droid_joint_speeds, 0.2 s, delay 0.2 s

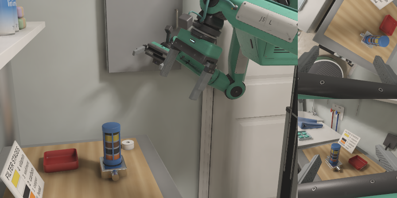R joints 0 16 -10 131 -113 55 -59, 485 -64 1176, 50 86 -11, 82 -43 37, 110. L joints -20 72 30 142 71 -88 -101, 405 397 1195, 42 -5 -91, 55 -78 30, 110. Torso joints 822. Camera 470 1197 1387, 1 -96 -28, -100 -1 -1

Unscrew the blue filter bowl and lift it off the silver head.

[0.19, -0.20, -0.14, -0.05, -0.49, 0.37, 0.91, 0.23, 0.08, -0.07, -0.15, -0.08, -0.02, 0.09, 0.63, 0.41, 0.000]
